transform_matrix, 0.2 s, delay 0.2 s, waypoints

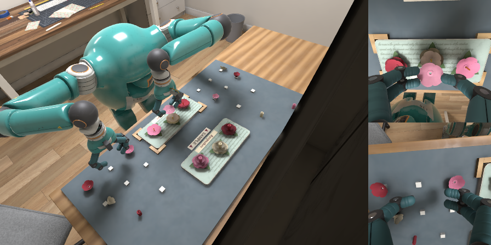R 455 -314 65, -1 3 -100, -13 99 3, 51, tips 0 -34 131, 12 33 133, -12 33 132. L 418 -40 73, -1 3 -100, 10 -99 -3, 35, tips 0 28 129, 12 -25 131, -12 -24 130. Base. Camera 947 -353 715, -52 37 -77, 65 76 -7
right matrix: -0.992 -0.129 -0.011 0.455 -0.129 0.991 0.032 -0.314 0.007 0.033 -0.999 0.065; gripper: 0.051; thumb: 0.000 -0.034 0.131; index: 0.012 0.033 0.133; middle: -0.012 0.033 0.132
left matrix: 0.995 0.099 -0.006 0.418 0.099 -0.995 0.033 -0.040 -0.003 -0.033 -0.999 0.073; gripper: 0.035; thumb: 0.000 0.028 0.129; index: 0.012 -0.025 0.131; middle: -0.012 -0.024 0.130
base: 0.000 0.000 0.000

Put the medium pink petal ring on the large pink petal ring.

right matrix: -0.987 -0.162 -0.004 0.462 -0.162 0.986 0.028 -0.408 -0.001 0.028 -1.000 0.059; gripper: 0.052; index: 0.012 0.034 0.133; middle: -0.012 0.034 0.133
left matrix: 0.988 0.152 -0.006 0.411 0.152 -0.988 0.027 -0.112 -0.001 -0.027 -1.000 0.068; gripper: 0.033; index: 0.012 -0.023 0.130; middle: -0.012 -0.023 0.130
